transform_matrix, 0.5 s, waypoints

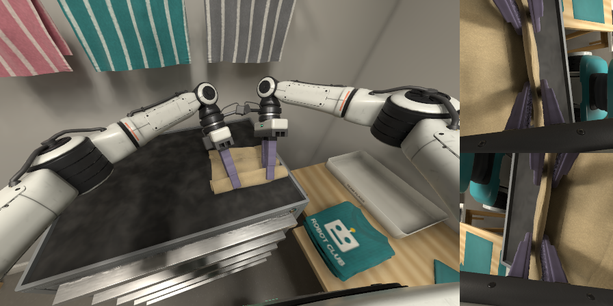R 422 -170 985, -63 9 -77, 78 11 -62, 16. L 408 -63 985, -57 -26 -78, -79 -12 61, 16. Base. Head -8 45. Camera 150 -11 1373, 70 -10 -71, -14 -99 0
right matrix: -0.035 0.776 -0.630 0.422 0.990 0.114 0.086 -0.170 0.139 -0.621 -0.772 0.985; gripper: 0.016
left matrix: 0.245 -0.786 -0.567 0.408 -0.960 -0.115 -0.256 -0.063 0.136 0.607 -0.783 0.985; gripper: 0.016
base: 0.000 0.000 0.000
head: -0.139 0.787

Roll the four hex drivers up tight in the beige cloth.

right matrix: -0.036 0.781 -0.624 0.424 0.990 0.114 0.085 -0.173 0.137 -0.614 -0.777 0.983; gripper: 0.029
left matrix: 0.245 -0.783 -0.572 0.408 -0.960 -0.115 -0.254 -0.062 0.133 0.612 -0.780 0.981; gripper: 0.027
head: -0.139 0.784
